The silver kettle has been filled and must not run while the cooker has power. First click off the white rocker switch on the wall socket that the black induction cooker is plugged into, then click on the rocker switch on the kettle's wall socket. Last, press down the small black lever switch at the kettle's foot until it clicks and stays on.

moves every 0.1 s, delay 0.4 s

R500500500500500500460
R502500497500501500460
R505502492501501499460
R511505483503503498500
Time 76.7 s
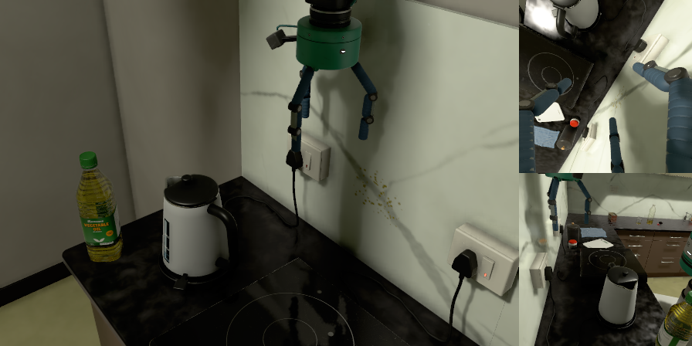C533 R529608457500600500467500594128e453465381

R517508474504505497460
R523511466505506496460
R527514460506507495460
R530513458506508494460
R529514457506508495460
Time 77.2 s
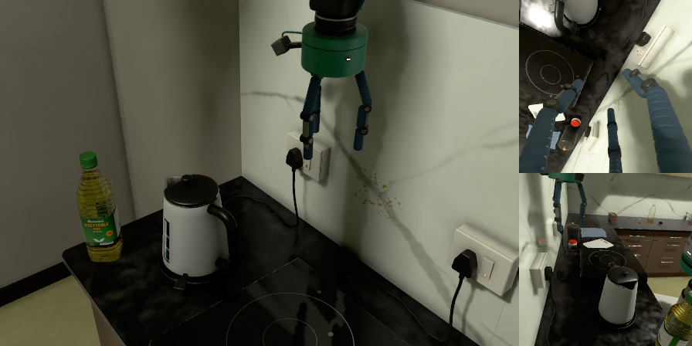C533 R532610452502600503470498595088e453464378

R529514459506508495460
R529514458506508494460
R529514458505508494464
R529513458505508494500
R529514458506509495500
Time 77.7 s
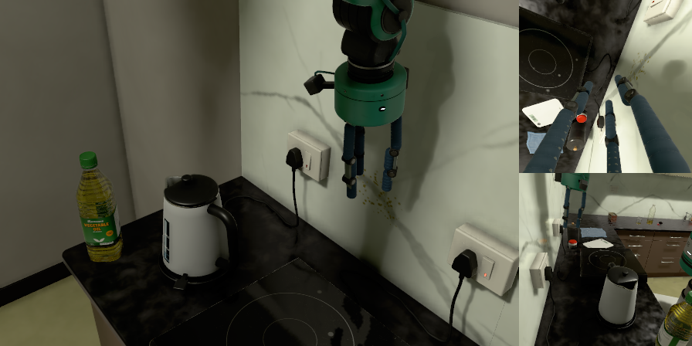C533 R547617431511599513483489598040e457462367

R529514458506509495500
R530515460505508494500
R531514464505507494500
R530513473505506495500
R531513483504505496500
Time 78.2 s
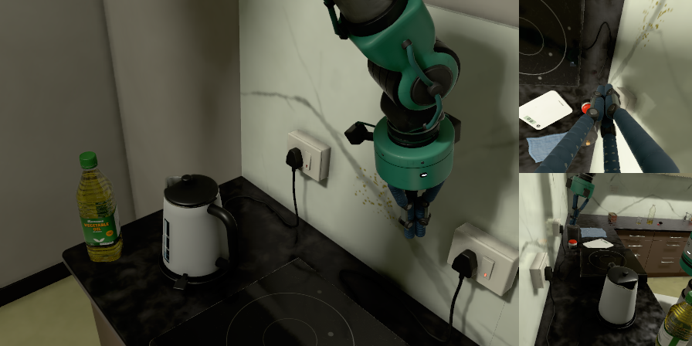C533 R564625407523595522498478597002e465465353

R530510496502504497500
R526508509
R520503514
R513502513
R510500509
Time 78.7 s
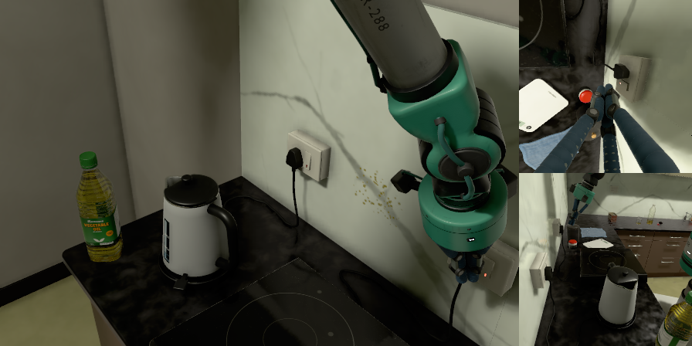C533 R580633395532591526506470595002e474472347

R508499507
R506500505
hold
R506500505
hold
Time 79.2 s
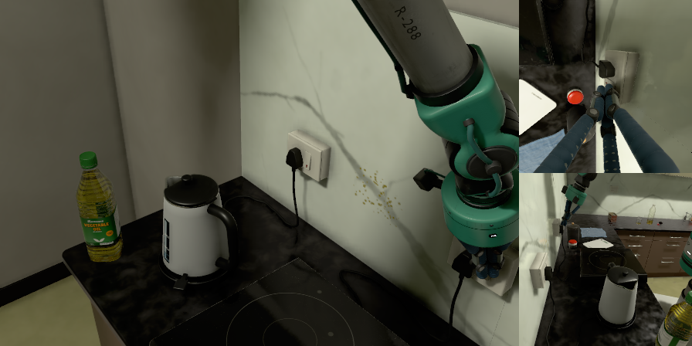C533 R587634400532591526506471595002e478476350

hold
R503499503
R499498499
R487496493
R472494485
R460495493499500502500
R456498512498500504500
R457501530497500505500
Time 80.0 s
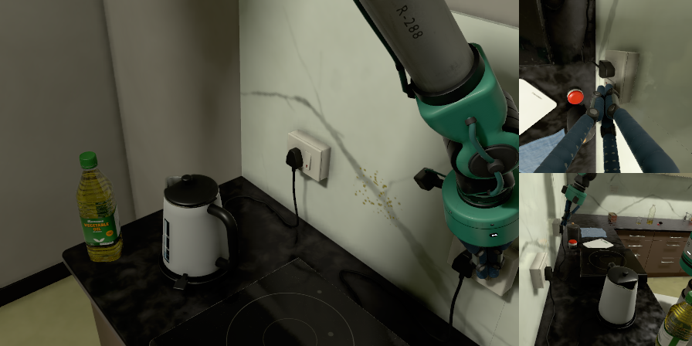C533 R587633400533591526506471595002e478475350

R461502539497500505500
R465502543498499505500
R465504544498499504500
R465503543
R465503544499500501500
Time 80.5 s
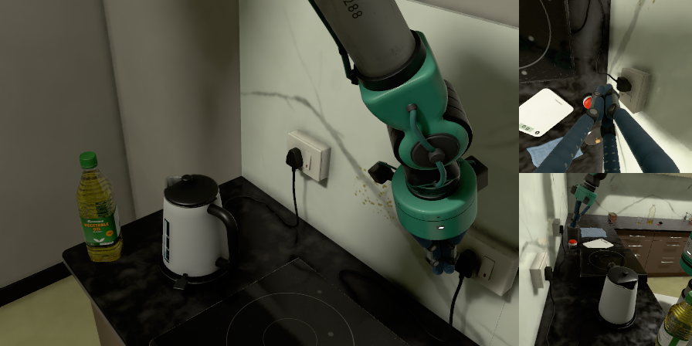C533 R566632404530593524508473596002e467467354

R466503544
R465503543
R465503542501500500500
R466504543501500499500
R466504543502500498500
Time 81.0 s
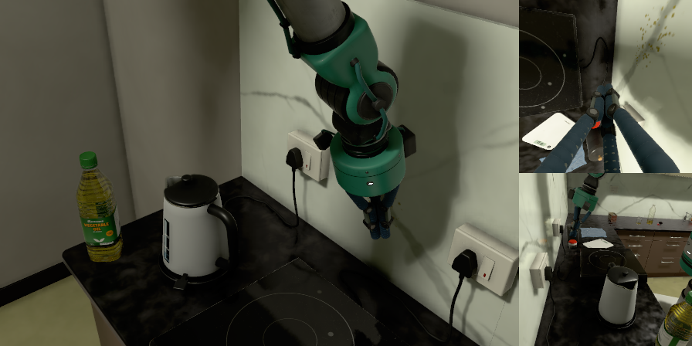C533 R549633424526594521508477597002e461466364

R465504543502499498500
R466503542503499498500
R468504543504500497500
R476505542504500497500
R486506540503500497500
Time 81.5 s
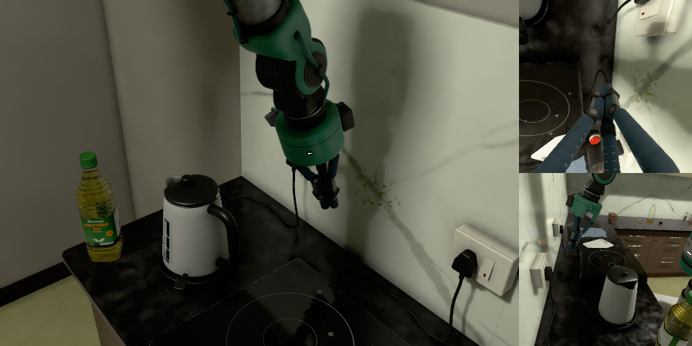C533 R531636447528594521508476597002e452466377

R502507534502500498500
R514506525
R519504517
R516502512
R512499508
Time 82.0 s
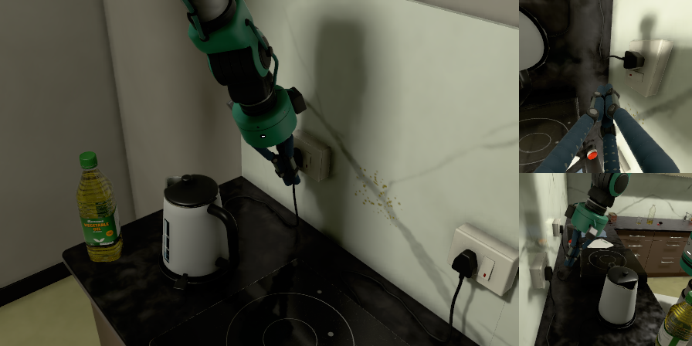C533 R517638469532591525507472596002e443472386

R509500506
R507499505501500500500
hold
hold
R506499504
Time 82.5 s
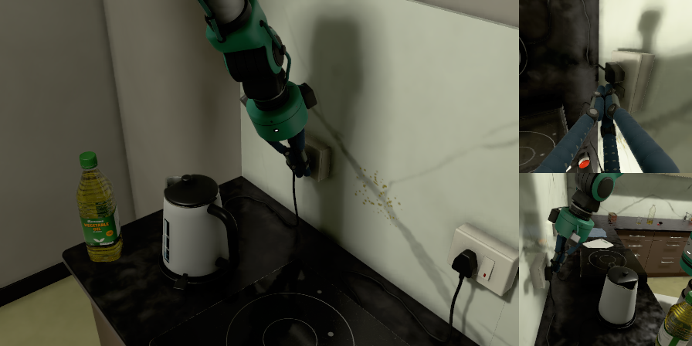C533 R524640478532591526506471596002e448478392

R502498501
R496497496
R484495485
R473493472500499500500
R473493460498498502500
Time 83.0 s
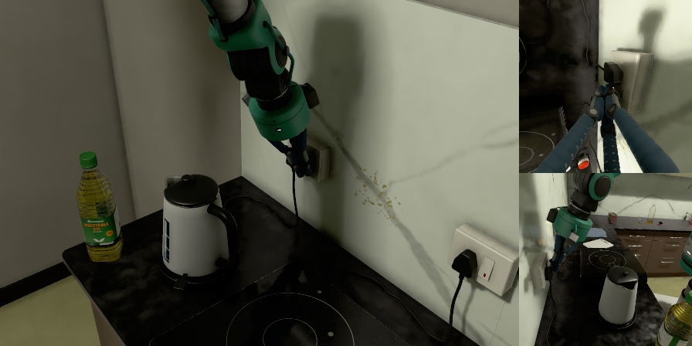C533 R524640478532591526506471595002e448477392

R478495453497497505500
R484496448497497507500
R486497446496496507500
R488498446496496507500
R486501446496496507500
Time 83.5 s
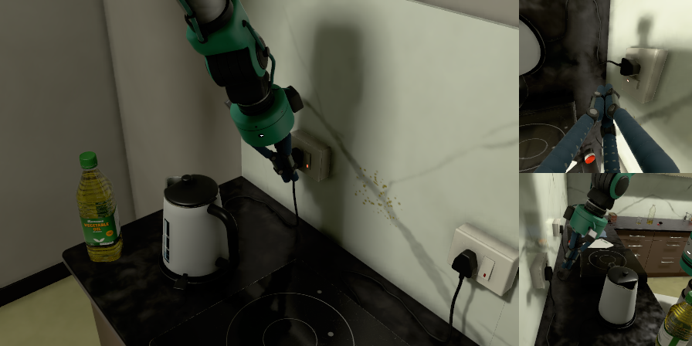C533 R514637466531591526505471596002e442468383

R482504447497496507500
R477507450498495506500
R471512458499495505500
R464518466500495504500
R459524480500495503500
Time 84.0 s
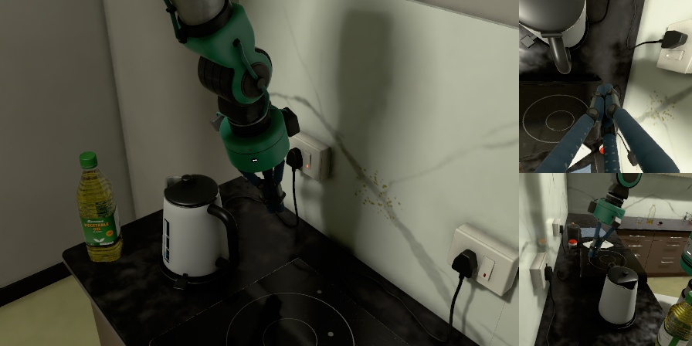C533 R507637438519595523501476597002e443459369

R457528493501495502500
R456531505502495502500
R456530511503495501500
R461528516504496501500
R467524516504496501500
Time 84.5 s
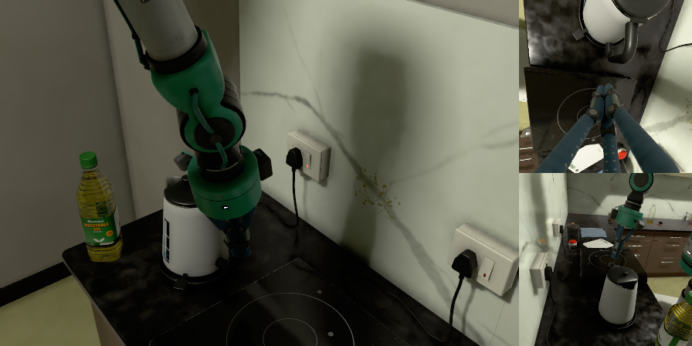C533 R492644421511596524494476597002e439461362

R477517512
R486510508502498500500
R493504505
hold
hold
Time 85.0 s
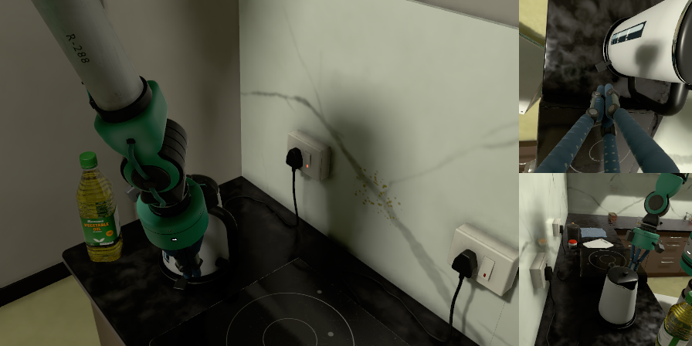C533 R469661426507596529486472595002e427477361

hold
hold
R499504503
R497510505
R495517508
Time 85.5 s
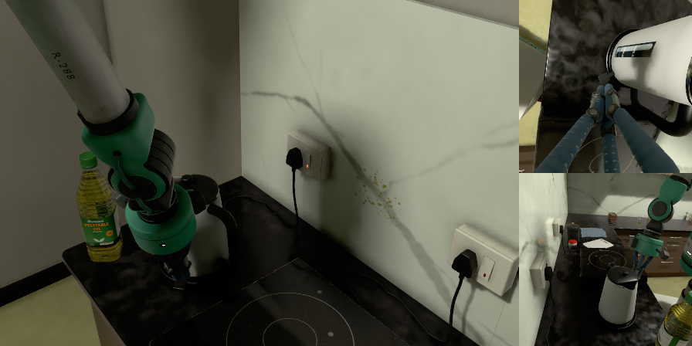C533 R467663428506595530485471595002e425478361

R495519508
R496518505
R499514502
R500511500
R500510500
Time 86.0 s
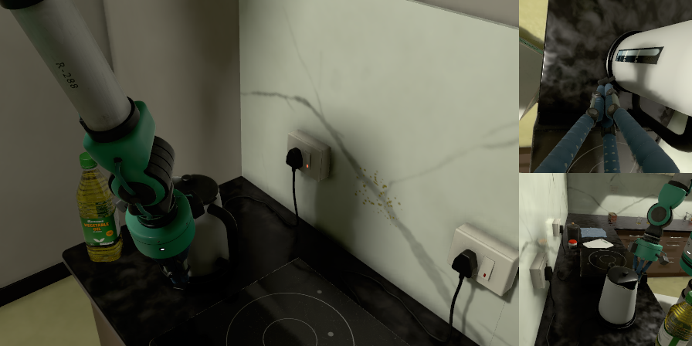C533 R465668430506595530485471595002e426482363

hold
R500502500
hold
hold
R500496499
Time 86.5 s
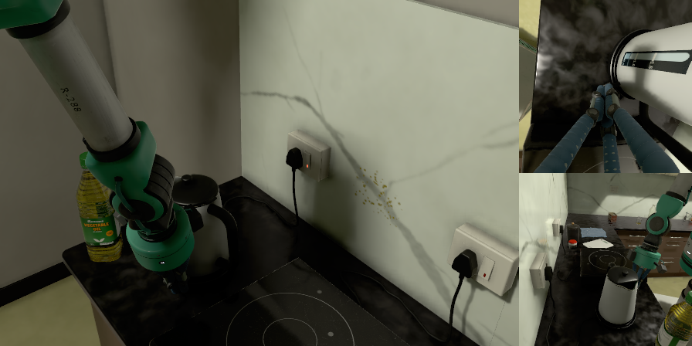C533 R465674431506595530485471595002e426489364

R499489496500500500540
R498476491500500500540
R497466485500500500540
R495460478500500500540
R494458474499500500540
R494459474499500501540
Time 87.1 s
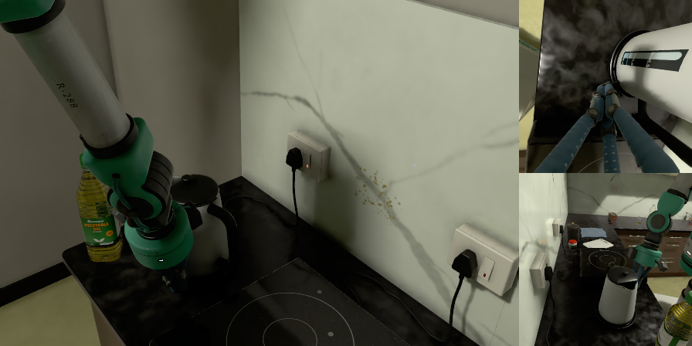C533 R464670429507595530485471594002e424485362

R495465477499500501540
R495475482499500501540
R497484489499500500540
R499493495499500500540
R499498497499500500540
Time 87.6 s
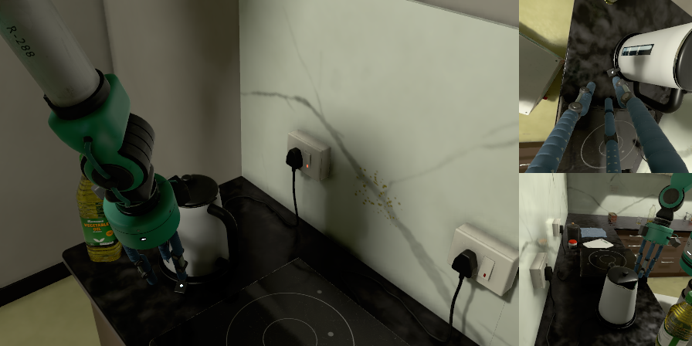C533 R462651418507595531485470594043e418469351

R500500500500500500540
R500500500500500500540
R500500500500500500534
hold
hold
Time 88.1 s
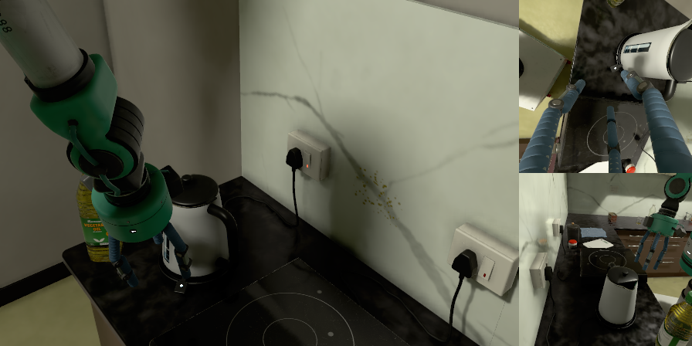C533 R461645414507595530485471595094e415462346

hold
hold
hold
hold
hold
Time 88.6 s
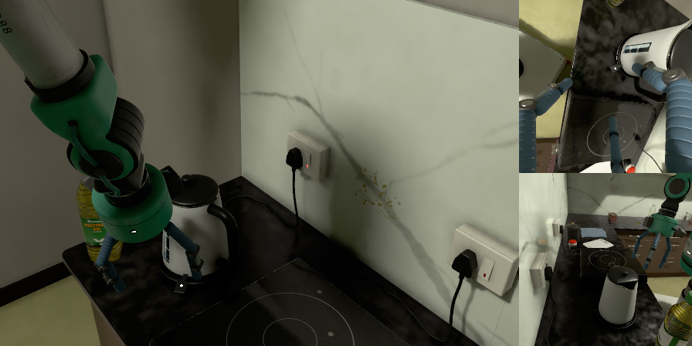C533 R461645414507595530485471595127e415462346

hold
hold
hold
hold
hold
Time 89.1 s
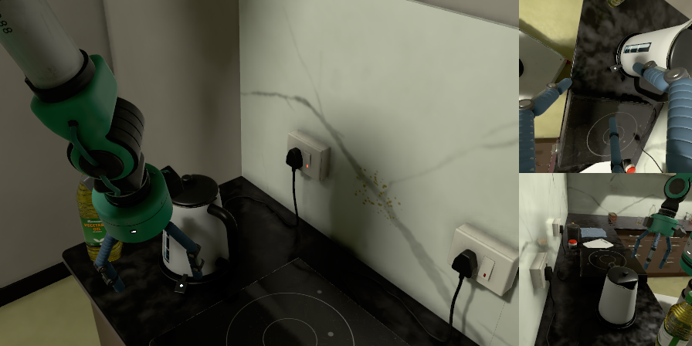C533 R461645414507595530485471595128e415462346

hold
hold
hold
hold
hold
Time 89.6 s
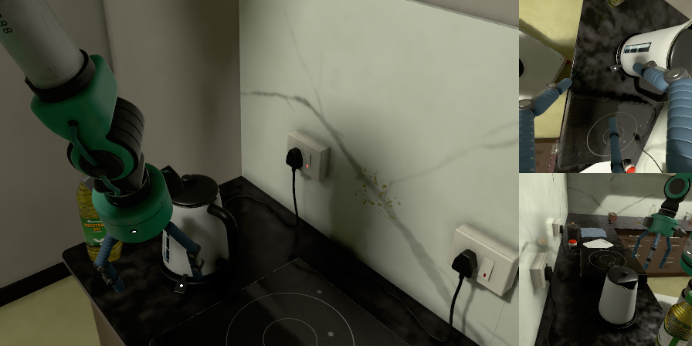C533 R461645414507595530485471595128e415462346

done
